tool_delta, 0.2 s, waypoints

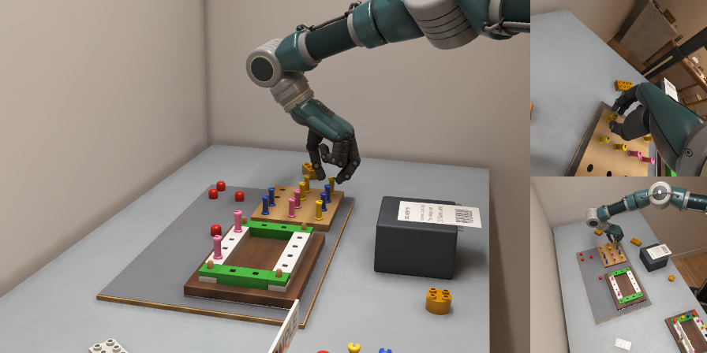R 116 384 1126, 0 100 0, 96 0 -29, 18, tips 15 30 124, 24 63 125, 6 64 125, -10 40 66, -22 39 59. Base. Camera 443, 0 33 95, 100 0 0

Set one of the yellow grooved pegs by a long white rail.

R500500512499500500501i500501500m500500500r500501499l500500500 B500500500
